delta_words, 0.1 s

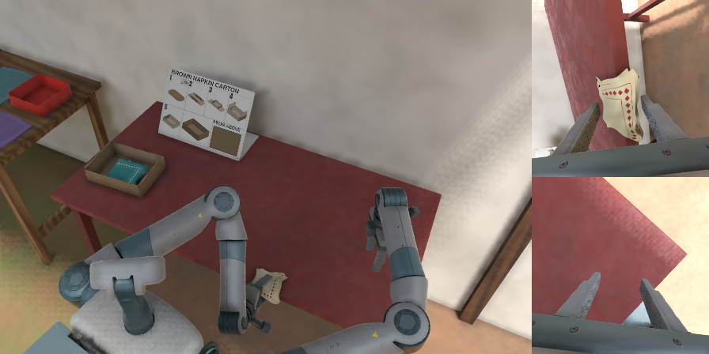R 356 1179 842, -1 100 -1, 8 -1 -100, 71. L 24 1359 838, 36 54 76, -23 84 -49, 73. Base. Camera 2158, 1 70 71, 100 -2 0

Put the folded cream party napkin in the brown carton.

R right 0 L up 1 cw 1 close 3 B500500500
